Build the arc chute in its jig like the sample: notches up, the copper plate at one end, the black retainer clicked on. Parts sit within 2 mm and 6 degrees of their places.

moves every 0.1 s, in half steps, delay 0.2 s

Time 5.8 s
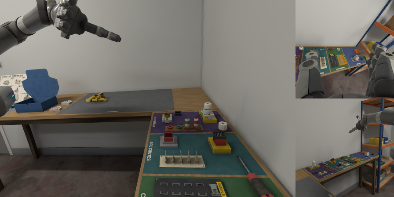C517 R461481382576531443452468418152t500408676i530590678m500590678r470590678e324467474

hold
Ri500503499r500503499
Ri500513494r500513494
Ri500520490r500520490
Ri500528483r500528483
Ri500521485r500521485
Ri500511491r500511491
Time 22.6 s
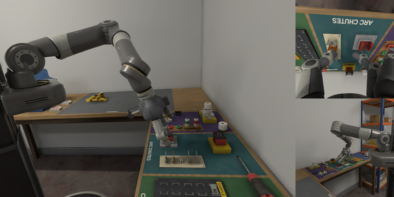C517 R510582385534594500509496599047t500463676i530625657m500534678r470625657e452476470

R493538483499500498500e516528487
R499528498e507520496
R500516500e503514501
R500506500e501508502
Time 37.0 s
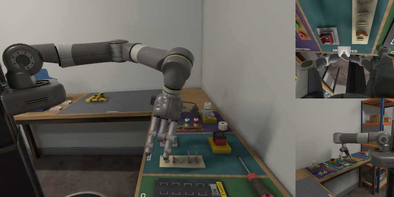C517 R507580389478595521473514405027t500472658i530600674m500522660r470606671e465499455

R507500526507534512500
R508500527508534511500
R508500527507534510500e505480484
R509500525506534511500e504486486
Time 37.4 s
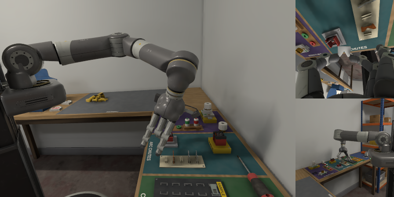C517 R508580395476592530450515414027t500472658i530600674m500522660r470606671e467492450

R508500527507534512500
R508500527507534512500
R507500526507534512500
R505500527507534512500
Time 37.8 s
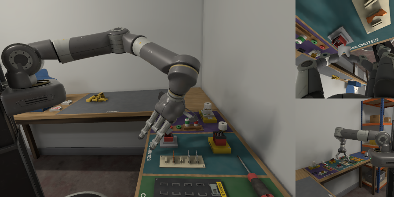C517 R511580402477588542426513434027t500472658i530600674m500522660r470606671e468488447

R507500526506534511500
R507500526506534511500
R508500527507534512500
R508500527507534512500
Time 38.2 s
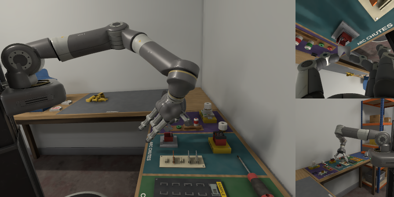C517 R512580408482584551410507456027t500472658i530600674m500522660r470606671e468483444

R506500528507534512500
R506500528507532512500
R506504528506534511500e495490507
R507514530506532511500e495498512
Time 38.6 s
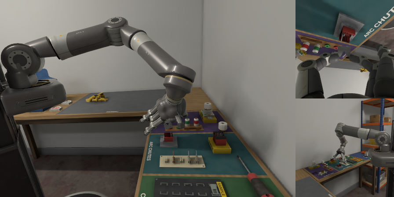C517 R514580414488580558402501478027t500472658i530600674m500522660r470606671e468479442

R506526531506528511500
R504536520504518507500
R502544508501508502500
R502542504
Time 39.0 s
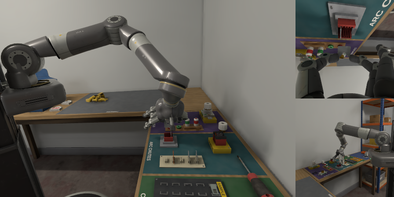C517 R516583421497577564401492505027t500472658i530600674m500522660r470606671e467478444

R500534500
R500522500
R500512500
R500504500
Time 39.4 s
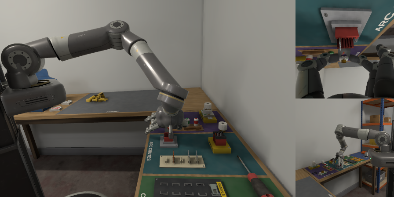C517 R516591423498576565401490509027t500472658i530600674m500522660r470606671e468483443

R499502498
R500502496
R499500494
R499498494
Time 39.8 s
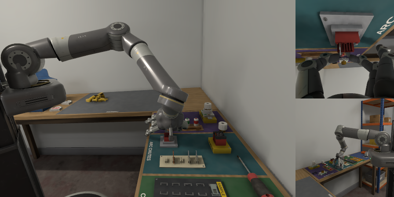C517 R516594422499576565401491509027t500472658i530600674m500522660r470606671e469485443

R499496494
R499494494499500498500
R499492494
R500492491497500499500
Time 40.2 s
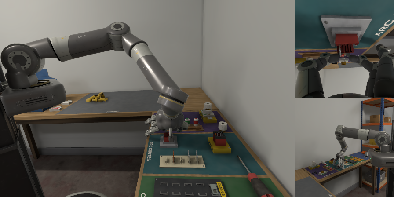C517 R516594421499576565401491509027t500472658i530600674m500522660r470606671e469485442

R499492489
R500492487497502499500
R499492485t500504499m500495499
R498496488499500498500
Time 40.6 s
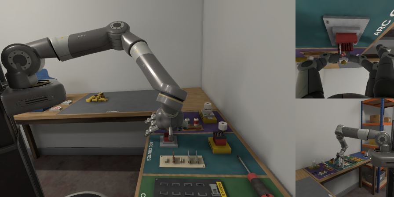C517 R516592420499577564401492509025t500473658i530600674m500521659r470606671e469483442

R497498490498498496500t500502501i500524483m500499502r500519485
Rt500504501m500497502
Rt500504500
R500500500t500505500m500495501
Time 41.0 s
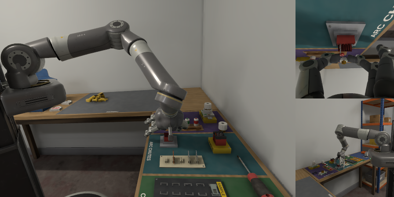C517 R516591417501578563401493509017t500476657i530601673m500516658r470607671e469483442

Rt500505500m500495500
Rt500505500m500495500
Rt500505500m500495500
Rt500501500m500503500r500503497
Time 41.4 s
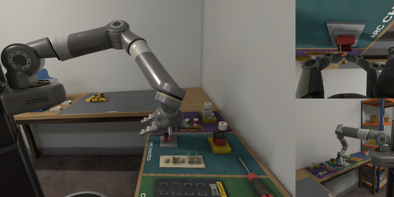C517 R516591417501578563401494509008t500481658i530624657m500512661r470622659e469483442

R499500503496500500500t500491500m500514500
R500498504489500501500t500483500m500522500
R500496509479500503500m500517500
R500496513469502501500
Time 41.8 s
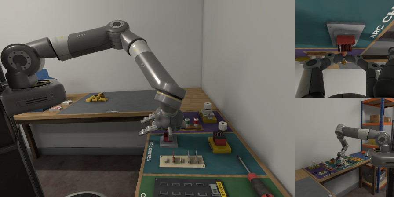C517 R516591417501579562401494509007t500483658i530624657m500513660r470622659e468483443

R501496518464502501500
R501496518464502501500
R501498515462502502500t500499500
R501500515462500502500
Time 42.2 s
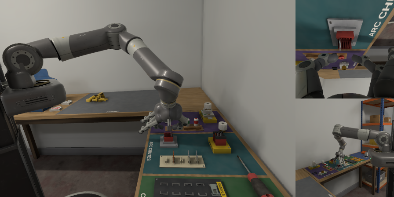C517 R516591419500590544401495511038t500468658i530624657m500530660r470622659e462483458

R501504515462500502500
R501504515464502501500e447546570
R501506515464502501500
R500508513462502502500
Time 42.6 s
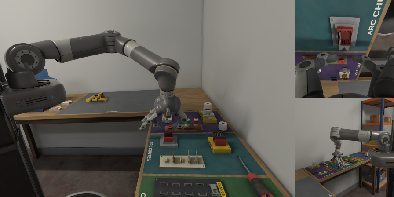C517 R516591421499598518401496513040t500467658i530624657m500530660r470622659e451489475

R501510511462502502500
R501510511464502501500
R500512509469502501500
R500514509473500501500
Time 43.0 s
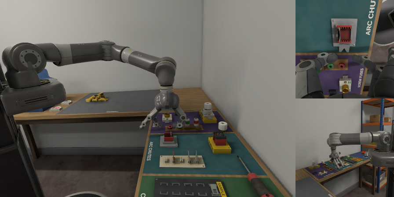C517 R516592424497600491401499516040t500467658i530624657m500530660r470622659e440499487

R501512506483500502500
R501510502494500501500
R500506500
hold
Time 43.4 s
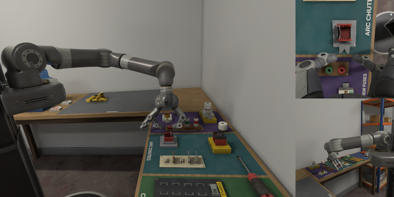C517 R516595425496596472401501516040t500467658i530624657m500530660r470622659e434508491

hold
R500502500
hold
hold
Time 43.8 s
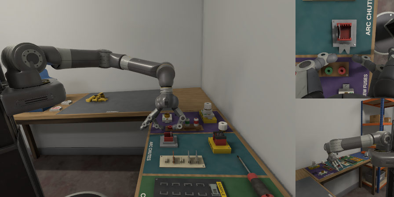C517 R516596425496596471401501516040t500467658i530624657m500530660r470622659e434509491

hold
R498506496
R498514492498500501500
R497520490
R498520492499502498500
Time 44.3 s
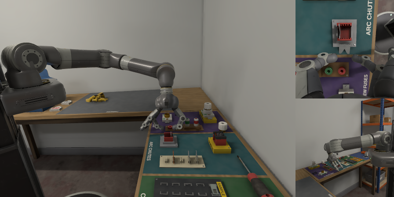C517 R516596425496596471401501516040t500467658i530624657m500530660r470622659e434509491

R499514494499502498500
R498508496
R499504498
R499504498
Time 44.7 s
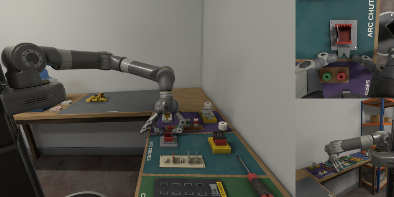C517 R516600423496595470401501517040t500467658i530624657m500530660r470622659e434512491

hold
R500500500
Rt500505500m500495500r500503497
Rt500506500
